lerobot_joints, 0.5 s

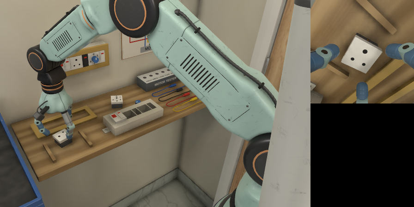R joints -8 43 77 -2 53 14, 576 86 903, -1 -1 -100, 100 -7 -1, 68, tips 0 -42 147, 37 21 146, -36 21 147. Torso joints 278. Base. Camera -56 456 1470, 49 -67 -56, -79 -61 5
{"j1.pos": -8.5, "j2.pos": 42.5, "j3.pos": 77.2, "j4.pos": -2.0, "j5.pos": 53.1, "j6.pos": 13.7, "grip.pos": 48, "thumb_x.pos": 0.0, "thumb_y.pos": -41.8, "thumb_z.pos": 146.6, "index_x.pos": 36.8, "index_y.pos": 21.3, "index_z.pos": 146.4, "middle_x.pos": -35.9, "middle_y.pos": 20.6, "middle_z.pos": 146.7, "t1.pos": 277.6, "forward.pos": 0.0, "left.pos": 0.0, "turn_left.pos": 0.0}

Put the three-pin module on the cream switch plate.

{"j1.pos": -8.6, "j2.pos": 43.2, "j3.pos": 78.1, "j4.pos": -2.0, "j5.pos": 51.6, "j6.pos": 14.1, "grip.pos": 48, "thumb_x.pos": 0.0, "thumb_y.pos": -41.6, "thumb_z.pos": 146.6, "index_x.pos": 36.9, "index_y.pos": 21.5, "index_z.pos": 146.7, "middle_x.pos": -36.3, "middle_y.pos": 20.5, "middle_z.pos": 146.6, "t1.pos": 277.6, "forward.pos": 0.1, "left.pos": -0.1, "turn_left.pos": 0.0}
